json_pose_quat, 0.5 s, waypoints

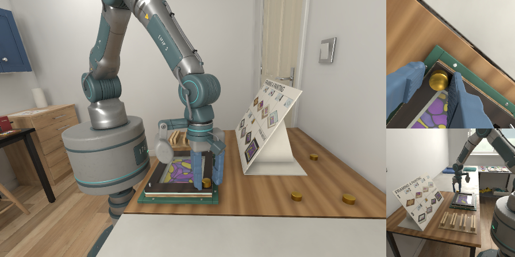R 466 -334 49, -6 -3 -100, -92 -38 7, 38. Base. Camera 519 -758 352, -13 94 -32, 99 11 -8
{"arm": {"position": [0.466, -0.334, 0.049], "rotation": [0.028, 0.830, -0.557, -0.017], "gripper": 0.038}, "base": [0.000, 0.000, 0.000]}

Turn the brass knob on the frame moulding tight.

{"arm": {"position": [0.473, -0.336, 0.049], "rotation": [0.042, 0.908, -0.417, -0.014], "gripper": 0.000}}
